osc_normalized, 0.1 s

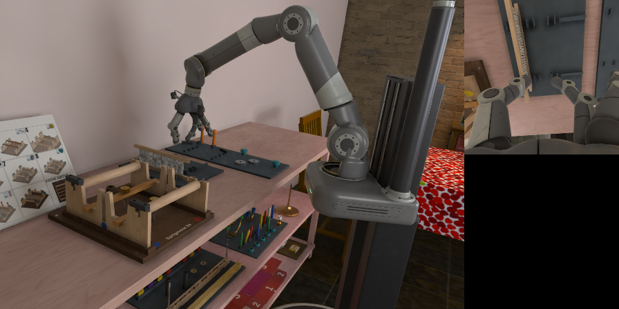R 623 -240 157, 17 -8 -98, -60 -80 -4, 39, tips 0 -32 176, 30 124 157, 0 29 178, -30 125 157. Base. Camera 374 1137 543, 4 -95 -30, -99 -6 9

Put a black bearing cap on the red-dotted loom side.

[-0.061, -0.139, -0.021, 0.015, 0.017, -0.018, 0.50, 0.000, 0.000, 0.000, 0.000, 0.000, 0.000, 0.000, 0.000, 0.000, 0.000, 0.000, 0.000, 0.000, 0.000, 0.000]
